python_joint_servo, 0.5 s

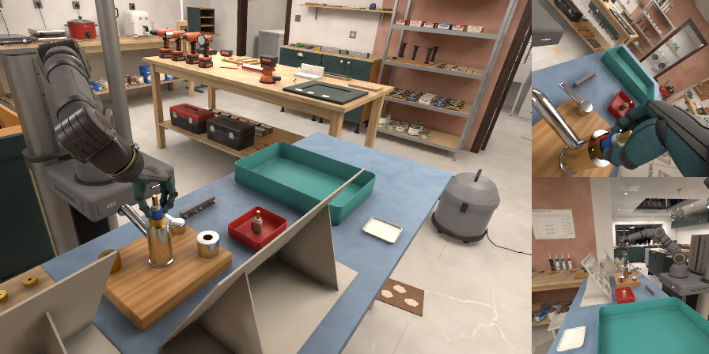R joints 38 34 19 73 25 85 -112, 493 -106 172, 4 -1 -100, 9 100 -1, 19, tips 13 22 105, 20 54 106, 5 53 106. Torso joints 548. Base. Camera 991 -430 560, -52 72 -47, 79 61 6
arm.servo_j([0.672, 0.587, 0.324, 1.272, 0.443, 1.483, -1.959])
arm.gripper.move(0.019)
arm.move_thumb(0.013, 0.022, 0.105)
arm.move_index(0.020, 0.054, 0.106)
arm.move_middle(0.005, 0.053, 0.106)
torso.move(0.548)
base.move(0.000, 0.000, 0.000)

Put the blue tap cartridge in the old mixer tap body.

arm.servo_j([0.672, 0.587, 0.323, 1.275, 0.443, 1.481, -1.960])
arm.gripper.move(0.039)
arm.move_thumb(0.013, 0.011, 0.105)
arm.move_index(0.020, 0.067, 0.106)
arm.move_middle(0.005, 0.067, 0.106)
